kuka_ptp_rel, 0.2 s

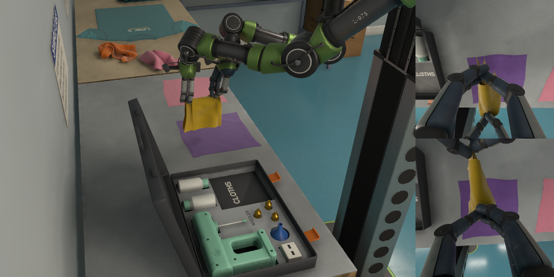R joints 15 -10 117 39 -102 70, 452 -245 196, 35 -5 -94, 13 -99 10, 0, tips 0 -13 143, 12 -6 144, -12 -1 145. L joints -40 37 56 29 -67 118, 561 -226 196, 11 3 -99, -6 -100 -4, 0, tips 0 0 143, 12 0 147, -12 -12 145. Torso joints 783. Base. Camera 757 1035 884, -18 -81 -56, -98 21 0

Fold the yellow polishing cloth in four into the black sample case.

R: PTP_REL {A1 -3.96, A2 -1.54, A3 1.38, A4 -0.61, A5 3.03, A6 3.21}
L: PTP_REL {A1 1.34, A2 -3.32, A3 5.64, A4 0.12, A5 -2.69, A6 -0.03}
